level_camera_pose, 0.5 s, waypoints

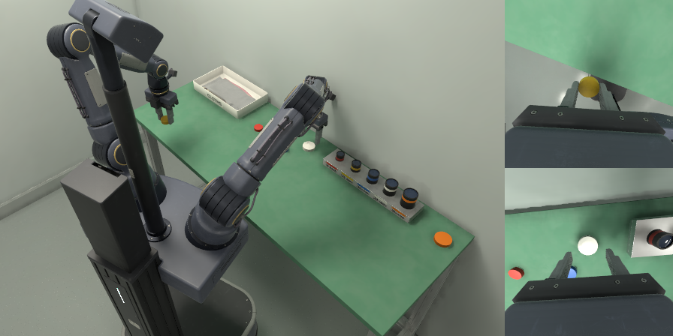R 191 1090 1221, 0 100 0, 66 0 -75, 64. L -339 1020 1253, 0 100 1, 86 1 -51, 38. Base. Camera 2002, -2 72 70, 100 2 0
R548773555500600500566500425064 L415755563500600501586501449038 B500500500

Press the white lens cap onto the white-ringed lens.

R547778556500600501567501425064 L415755563500600499586500448028
